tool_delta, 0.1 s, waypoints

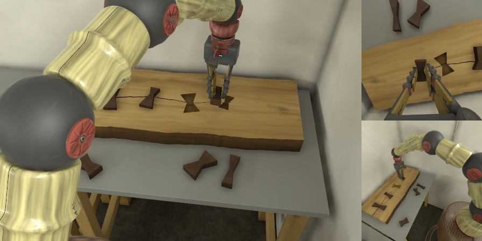R 102 737 821, -1 100 -1, -95 -1 31, 23. Base. Camera 1692, -1 73 69, 100 2 0

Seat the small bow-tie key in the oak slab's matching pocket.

R460481508500499502477 B501499500
